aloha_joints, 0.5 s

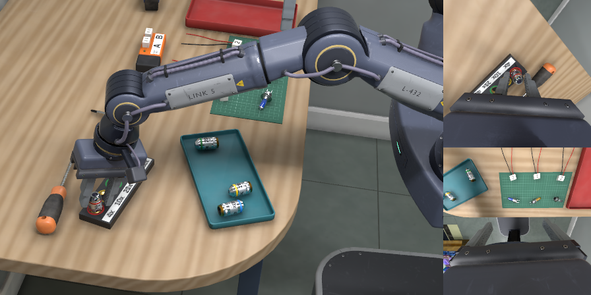R joints -29 22 -3 96 -18 71 33, 423 -88 226, 0 0 -100, 0 -100 0, 110. L joints -2 68 -25 40 3 57 108, 726 282 41, 25 3 -97, 86 44 24, 32. Torso joints 534. Camera 519 1147 944, 0 -75 -66, -100 -6 7
[-0.038, 1.189, -0.432, 0.691, 0.056, 0.991, 1.893, 0.29, -0.507, 0.391, -0.056, 1.677, -0.309, 1.247, 0.579, 1.00, 0.534]

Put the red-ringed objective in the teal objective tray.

[0.016, 1.166, -0.257, 0.702, -0.130, 0.982, 0.871, 0.29, -0.507, 0.391, -0.056, 1.677, -0.309, 1.247, 0.579, 1.00, 0.534]
